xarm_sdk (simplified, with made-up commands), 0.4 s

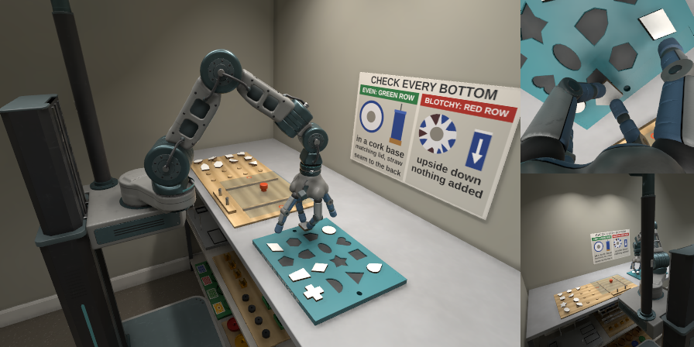R 482 -281 64, -1 1 -100, 0 100 1, 16, tips 0 -16 158, 97 0 156, 0 19 158, -99 0 156. Base. Camera 25 -924 558, 39 83 -40, 90 -43 -1
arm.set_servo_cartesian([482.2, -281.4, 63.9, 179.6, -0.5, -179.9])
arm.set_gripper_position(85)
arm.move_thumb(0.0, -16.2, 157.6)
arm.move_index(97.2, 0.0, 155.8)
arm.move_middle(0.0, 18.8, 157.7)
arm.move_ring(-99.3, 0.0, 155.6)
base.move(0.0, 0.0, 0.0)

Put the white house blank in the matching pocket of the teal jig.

arm.set_servo_cartesian([488.4, -298.2, 56.0, 180.1, -0.1, -179.9])
arm.set_gripper_position(5)
arm.move_thumb(0.0, -5.4, 152.2)
arm.move_index(96.8, 0.0, 156.0)
arm.move_middle(0.0, 2.6, 149.2)
arm.move_ring(-99.2, 0.0, 155.6)
